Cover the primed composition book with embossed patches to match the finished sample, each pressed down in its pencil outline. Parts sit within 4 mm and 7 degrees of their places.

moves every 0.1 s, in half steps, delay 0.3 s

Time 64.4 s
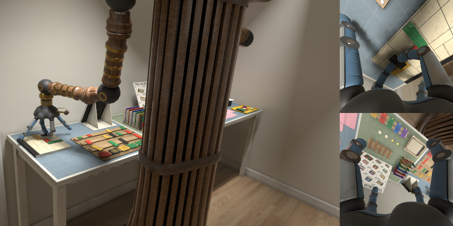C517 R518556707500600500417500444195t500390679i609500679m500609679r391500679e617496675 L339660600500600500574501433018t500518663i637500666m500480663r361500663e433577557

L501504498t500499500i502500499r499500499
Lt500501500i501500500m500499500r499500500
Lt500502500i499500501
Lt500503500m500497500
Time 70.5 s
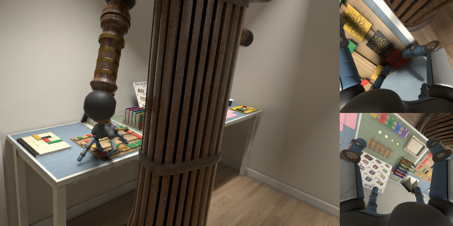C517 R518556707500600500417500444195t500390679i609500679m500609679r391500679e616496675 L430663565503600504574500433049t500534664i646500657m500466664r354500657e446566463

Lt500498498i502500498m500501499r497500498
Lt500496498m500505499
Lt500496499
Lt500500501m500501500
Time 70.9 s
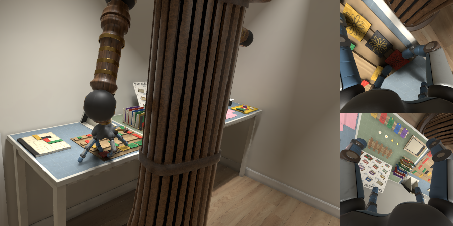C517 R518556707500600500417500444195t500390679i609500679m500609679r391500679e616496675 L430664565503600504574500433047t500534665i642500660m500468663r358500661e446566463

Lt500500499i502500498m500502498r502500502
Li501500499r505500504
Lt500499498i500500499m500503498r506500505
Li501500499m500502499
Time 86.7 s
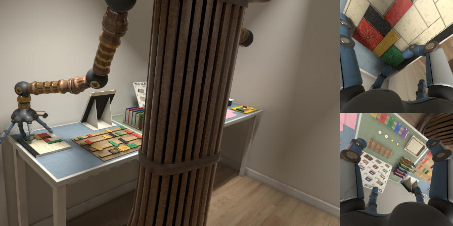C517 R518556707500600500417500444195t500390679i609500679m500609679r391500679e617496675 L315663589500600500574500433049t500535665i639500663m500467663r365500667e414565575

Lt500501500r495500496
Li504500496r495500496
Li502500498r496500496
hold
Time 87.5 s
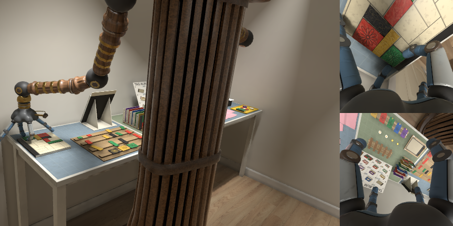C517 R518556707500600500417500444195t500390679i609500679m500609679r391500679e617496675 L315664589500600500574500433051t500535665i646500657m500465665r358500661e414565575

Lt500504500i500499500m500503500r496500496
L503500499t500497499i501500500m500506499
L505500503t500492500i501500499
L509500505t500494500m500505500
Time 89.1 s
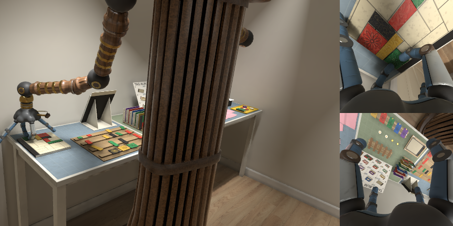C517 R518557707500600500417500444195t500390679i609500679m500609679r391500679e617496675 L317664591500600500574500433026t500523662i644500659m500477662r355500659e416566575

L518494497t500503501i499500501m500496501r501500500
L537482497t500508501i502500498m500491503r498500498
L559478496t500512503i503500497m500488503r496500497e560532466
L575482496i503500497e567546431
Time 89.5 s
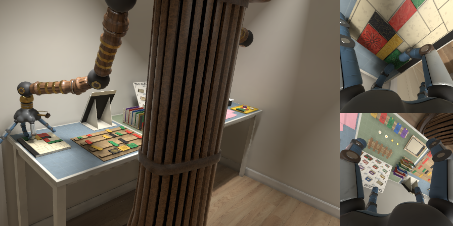C517 R518557707500600500417500444195t500390679i609500679m500609679r391500679e617496675 L317664591500600500574500433027t500523662i643500661m500477662r357500661e416566575

L582486496i504500496e563546414
L581490497e550540404
L581494497r498500498e539534400
L580496495i503500497
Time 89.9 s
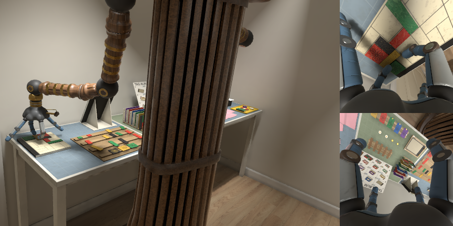C517 R518557707500600500417500444195t500390679i609500679m500609679r391500679e617496675 L331660591499600500574501433050t500535665i642500661m500466665r355500658e429573566

L578494498
L575494496
L575496496i503500497e488504392
L585496495502500497500e486498398
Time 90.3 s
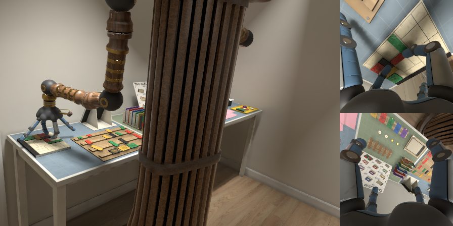C517 R518556707500600500417500444195t500390679i609500679m500609679r391500679e617496675 L349658591499600500574501433051t500535665i642500661m500465665r356500659e439582542

L600496497i503500497e488492399
L611496497i503500497e488488407
L623496497i503500497e493486419
L630498497500498496500i503500497e496486432
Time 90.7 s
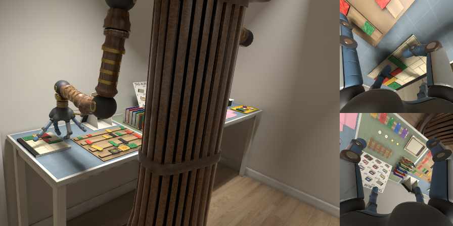C517 R518556707500600500417500444195t500390679i609500679m500609679r391500679e617496675 L367656590498600499574501433052t500535665i640500663m500465665r356500659e437583516

L630500497i503500497e498486445
L630500497
L630500497i505500496
L629500498
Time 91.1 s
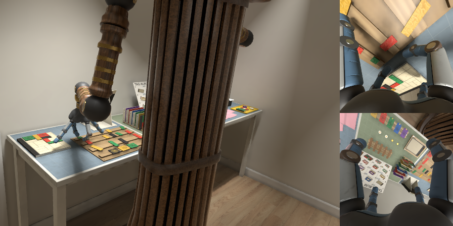C517 R518556707500600500417500444195t500390679i609500679m500609679r391500679e617496675 L394656590498600500575501434052t500535665i638500664m500465665r356500659e435580496

L629502498
L629504498i505500496e498496492
L626506496i505500496e498500499
L611508497e504502505
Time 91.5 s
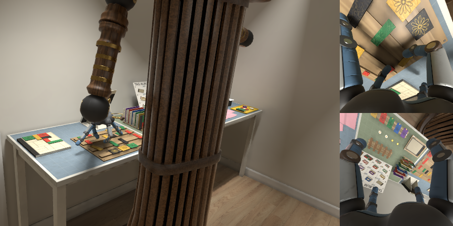C517 R518556707500600500417500444195t500390679i609500679m500609679r391500679e616496675 L422656590499600500575501434052t500535665i641500662m500465665r356500659e436577487

L583510498e505504508
L553512497i502500498
L523508497
hold
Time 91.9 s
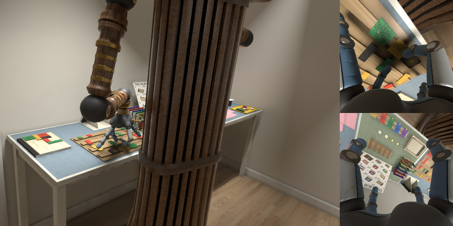C517 R518556707500600500417500444195t500390679i609500679m500609679r391500679e616496675 L448657590499600500575501434052t500535665i644500659m500465665r356500659e436577487

L499498497501500498500
hold
L499504497
L499516497
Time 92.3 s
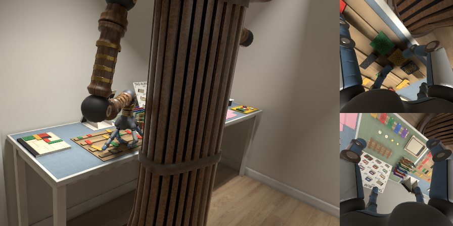C517 R518556707500600500417500444195t500390679i609500679m500609679r391500679e616496675 L453659590500600500575500434052t500535665i644500659m500465665r356500659e436577488

L499524497t500498497i502500498m500502497r498500498
L498520499t500499499i501500499m500502499r500500499
L500512500i502500498m500500499r498500498
L499506497m500501499r498500498
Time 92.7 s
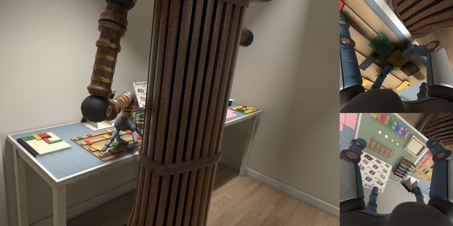C517 R518556707500600500417500444195t500390679i609500679m500609679r391500679e616496675 L453661590500600500575500434051t500535665i644500659m500465665r356500659e436577488

Li501500499m500502499r498500498
Li504500496m501500500r495500495
Lt500496499i503500497m500503500r496500496
Lt500495499m500505500
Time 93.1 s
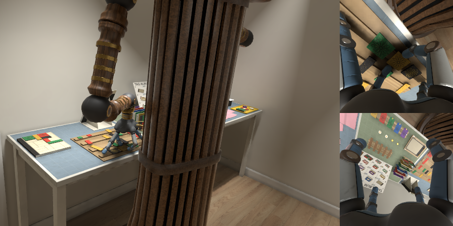C517 R518556707500600500417500444195t500390679i609500679m500609679r391500679e616496675 L453664590500600500575500434049t500535664i643500660m500466663r358500661e437577488

Lt500496499
Lt500502500m500501499
Lt500501499i502500498m500503498r497500497
Li501500499r498500498
Lt500499498i500500499r499500499
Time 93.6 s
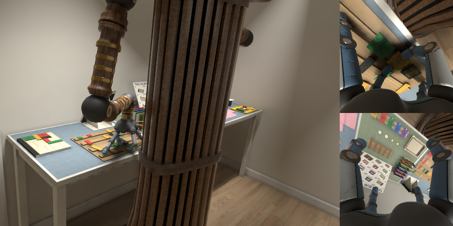C517 R518556707500600500417500444195t500390679i609500679m500609679r391500679e616496675 L452664590500600500575500434044t500532664i642500661m500468664r359500662e437577488

Li501500499
Li501500499r498500498
hold
Lr497500498
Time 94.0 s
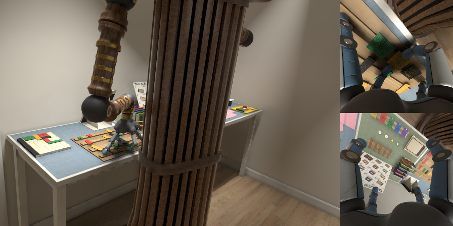C517 R518556707500600500417500444195t500390679i609500679m500609679r391500679e616496675 L452664590500600500575500434045t500534664i640500663m500470663r361500664e437577488

L496496500
L481484500
L460476501
L426476502
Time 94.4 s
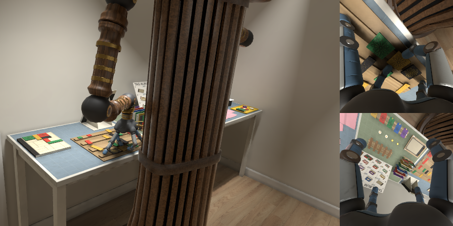C517 R518556707500600500417500444195t500390679i609500679m500609679r391500679e616496675 L452664590500600500575500434045t500534663i637500665m500470663r362500664e437577488

L398480506e493500503
L384484507e494504510
L379488507e499506518
L378492509e501508526
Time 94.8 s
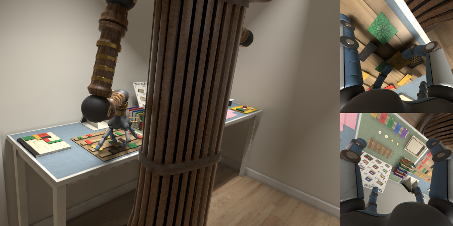C517 R518556707500600500417500444195t500390679i609500679m500609679r391500679e616496675 L440659591500600500575500434045t500534663i637500665m500470663r359500662e437577487

L378494509e502510536
L377496507e502512543
L377498507
L378500509501502503500
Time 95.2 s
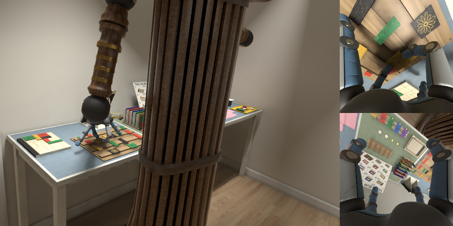C517 R518556707500600500417500444195t500390679i609500679m500609679r391500679e616496675 L413657593501600500575499434045t500534663i637500665m500470663r359500662e436578491

L378502509
L377504508
L381504508
L394504506
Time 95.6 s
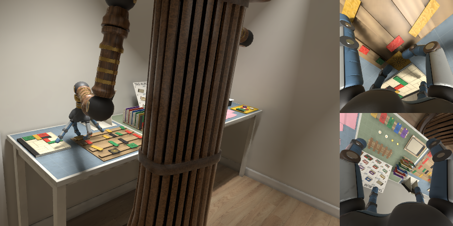C517 R518556707500600500417500444195t500390679i609500679m500609679r391500679e616496675 L386657595501600500574499433045t500534663i637500665m500470663r359500662e437581502

L405506506
L422508505
L444510504
L468506499
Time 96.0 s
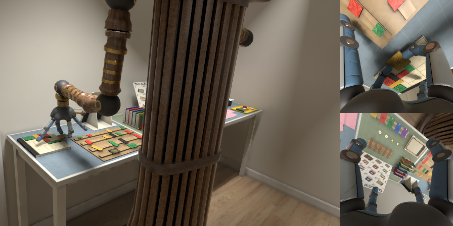C517 R518557707500600500417500444195t500390679i609500679m500609679r391500679e617496675 L361658597502600501574499433045t500534663i637500665m500470663r359500662e439583526

hold
hold
hold
L499508502
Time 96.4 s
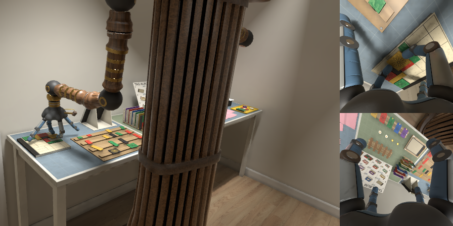C517 R518557707500600500417500444195t500390679i609500679m500609679r391500679e617496675 L351660598501600501574500433045t500534663i637500665m500470663r359500662e439581543

L497516505
L496514502
L498508499t500499500i503500498
Lt500499500i501500499m500501500
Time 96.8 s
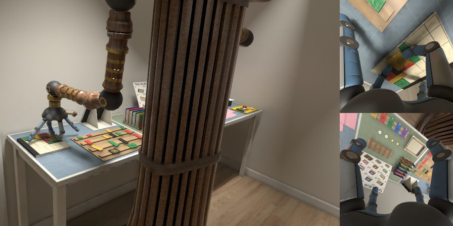C517 R518556707500600500417500444195t500390679i609500679m500609679r391500679e617496675 L351661599500600500574500433045t500534663i637500665m500470663r359500662e439581542

L501500498t500500501i501500500m500499500
Lt500501500i499500501m500498500
Lt500503504m500497500
Lt500501501i503500498m500496502r498500498
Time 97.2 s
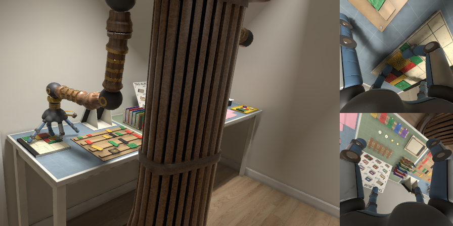C517 R518556707500600500417500444195t500390679i609500679m500609679r391500679e617496675 L351663599500600500574500433045t500533663i638500664m500469663r359500662e439581544

Li506500495r496500497
Lr496500496
Li505500495r497500497
Li504500496r498500498
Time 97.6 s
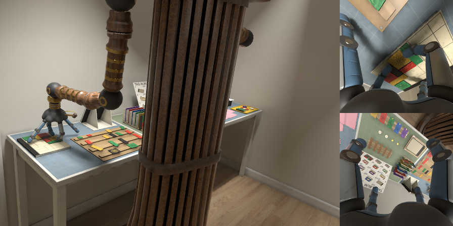C517 R518556707500600500417500444195t500390679i609500679m500609679r391500679e617496675 L351663599500600500574500433050t500535665i638500664m500466664r359500662e439581544

Li504500497r497500497
Li503500497
Li505500496r495500496
Lt500498499m500502498
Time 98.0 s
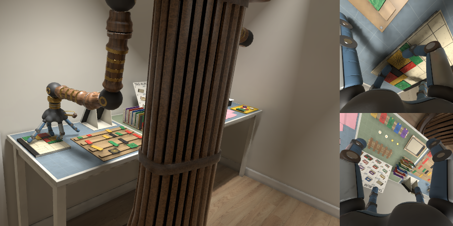C517 R518556707500600500417500444195t500390679i609500679m500609679r391500679e617496675 L351663599500600500574500433050t500534664i641500662m500465665r358500661e439581544

L499496497t500492499m500508498
L499494497t500494499m500504499r497500497
Lt500501499i498500502m500500499r499500499
L499496497i500501500m500503499r498500498
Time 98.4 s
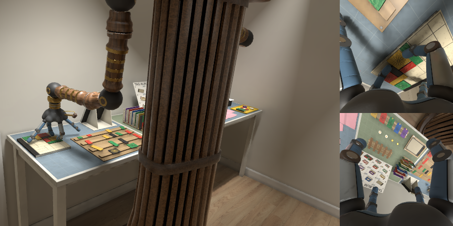C517 R518556707500600500417500444195t500390679i609500679m500609679r391500679e617496675 L351663599500600500574500433048t500534664i646500658m500466664r357500660e439581544

L499498495t500498500i500501500m500506500
L498500492t500492500i500500499m500505500
L497502489t500494500m500505500
L496502488t500498500m500501500
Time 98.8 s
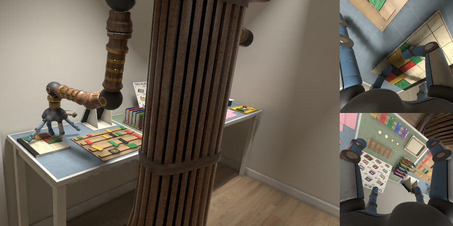C517 R518556707500600500417500444195t500390679i609500679m500609679r391500679e617496675 L350662599500600500574500433042t500532663i645500658m500470663r357500660e439581544

L496506491i503500498m500502499r498500498
L499510495t500498500i505500496m500501500r497500497
L500510496t500499499i504500496m500501499r498500498
L501508498i501500499
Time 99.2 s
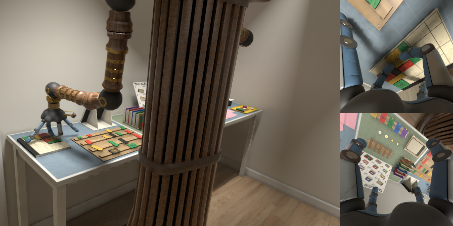C517 R518556707500600500417500444195t500390679i609500679m500609679r391500679e617496675 L350662597500600500574500433031t500526663i641500662m500475663r357500660e439581543

L501506498i499500501m500501500r498500498
Lt500500501
Lr498500498
hold
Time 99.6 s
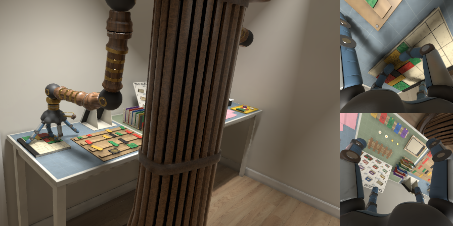C517 R518556707500600500417500444195t500390679i609500679m500609679r391500679e617496675 L350664597500600500574500433028t500524661i642500661m500477661r358500662e438581543

hold
L514492497t500502501m500499501r495500496
L534480497t500505501i501500499m500494502
L564476499500492500500t500510503i502500498m500489503
L587478499501484498500t500510502m500488503r495500496
L599480499501476498500i503500497
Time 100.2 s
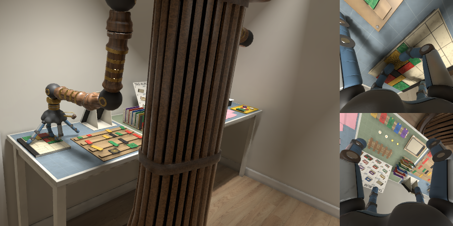C517 R518557707500600500417500444195t500390679i609500679m500609679r391500679e617496675 L351663597500600500574500433028t500524662i644500660m500477662r360500663e439582541

L602486501501466498500i504500496
L604490502502458497500r499500499e486494422
L604492502502450497500
L604494502502444497500t500500501
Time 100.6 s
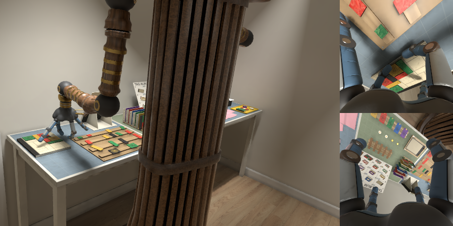C517 R518556707500600500417500444195t500390679i609500679m500609679r391500679e617496675 L368658598499600500581501442050t500535665i643500660m500466665r355500659e439583520

L604494502502440497500
L603494499500438496500
L607496501500436496500
L608498502502434497500
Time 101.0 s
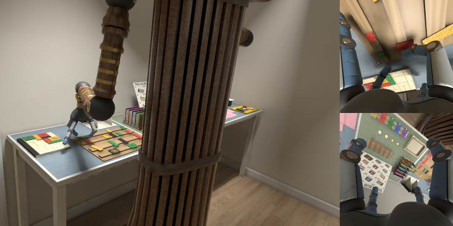C517 R518556707500600500417500444195t500390679i609500679m500609679r391500679e617496675 L391657599498600500597502476052t500536665i643500660m500464666r354500658e437581504

L613498502501434498500e512498484
L618498501499436497500e511498490
L620500502499444497500e514500497
L620502502501454498500e514500499
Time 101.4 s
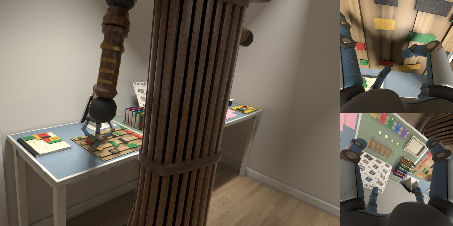C517 R518556707500600500417500444195t500390679i609500679m500609679r391500679e616496675 L415656599499600501597501525052t500536666i643500660m500464666r354500658e441580498

L618504501501468498500e511502504
L612506500499480497500e507502511
L586510500
L557512499501498498500
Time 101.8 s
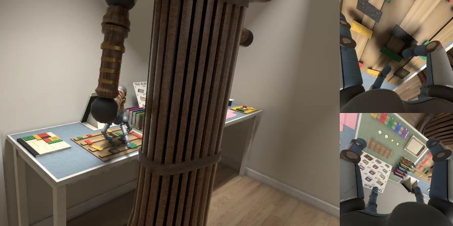C517 R518556707500600500417500444195t500390679i609500679m500609679r391500679e616496675 L441656600499600500577501564052t500536666i643500660m500464666r354500658e443580495

L529508499
L510502499
hold
hold
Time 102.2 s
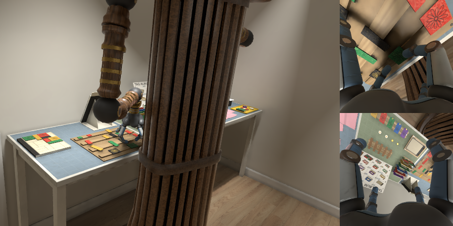C517 R518556707500600500417500444195t500390679i609500679m500609679r391500679e616496675 L461658600499600500570501571052t500536666i643500660m500464666r354500658e445580497

L499514497
L499526497t500498498i503500497m500502497
L499522497t500498499i502500498m500502499r502500501
L498514499i500500499m500502499r504500504
